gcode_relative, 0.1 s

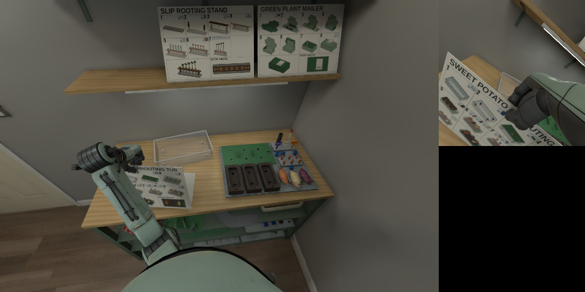R 632 211 317, 5 -2 -100, 97 -24 5, 0, tips 19 46 147, 28 62 149, 6 60 149, -14 52 67. Base. Camera 109 -21 898, 68 -19 -71, -27 -96 0

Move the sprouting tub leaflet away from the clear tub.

G91 G1 X-0.4 Y15.5 Z1.6
